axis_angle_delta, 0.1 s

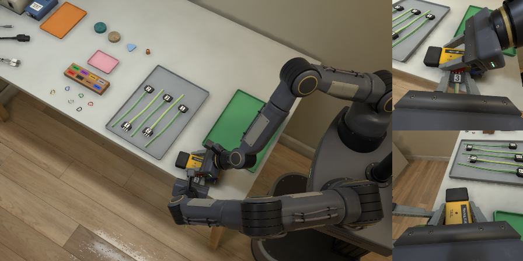R 572 159 22, 74 5 -67, 8 -100 1, 56. L 533 215 24, 6 -74 -67, -100 -8 1, 34. Camera 383 729 1358, 15 -46 -88, -93 -37 4

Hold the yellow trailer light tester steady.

right position: -0.6 1.4 -0.4; rotation: 0.89 0.46 0.04 2.5; gripper: 4.6
left position: 0.0 -1.9 0.0; rotation: -0.94 -0.01 -0.34 2.0; gripper: 0.0
